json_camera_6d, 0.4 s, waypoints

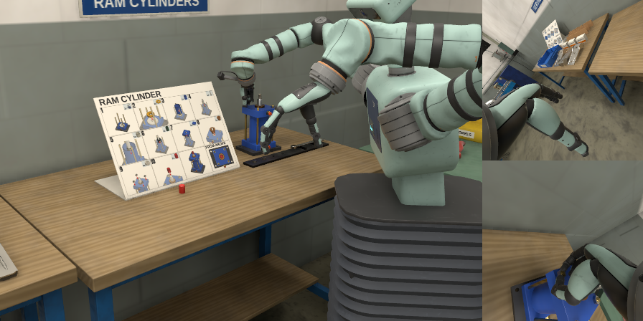R 20 -189 1823, -2 95 32, 31 -30 90, 1, tips 14 28 89, 16 47 90, 6 36 59. L 89 -28 895, -1 94 33, 96 -7 25, 81, tips 13 10 103, 18 -89 104, 3 -90 105. Base. Camera 576, 1 -94 -33
{"right": {"position": [0.020, -0.189, 1.823], "rotation": [-0.951, -0.116, 0.288, 0.310, -0.303, 0.901], "gripper": 0.001, "thumb": [0.014, 0.028, 0.089], "index": [0.016, 0.047, 0.090], "middle": [0.006, 0.036, 0.059]}, "left": {"position": [0.089, -0.028, 0.895], "rotation": [-0.264, -0.319, 0.910, 0.965, -0.074, 0.253], "gripper": 0.081, "thumb": [0.013, 0.010, 0.103], "index": [0.018, -0.089, 0.104], "middle": [0.003, -0.090, 0.105]}, "base": [0.000, 0.000, 0.000]}

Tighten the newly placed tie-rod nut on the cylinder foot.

{"right": {"position": [0.019, -0.189, 1.821], "rotation": [-0.481, -0.300, 0.823, 0.876, -0.147, 0.459], "gripper": 0.000, "thumb": [0.016, 0.034, 0.087], "index": [0.017, 0.043, 0.088], "middle": [0.006, 0.036, 0.055]}, "left": {"position": [0.089, -0.028, 0.895], "rotation": [-0.264, -0.319, 0.910, 0.965, -0.074, 0.253], "gripper": 0.081, "thumb": [0.013, 0.010, 0.103], "index": [0.018, -0.089, 0.104], "middle": [0.003, -0.090, 0.105]}, "base": [0.000, 0.000, 0.000]}
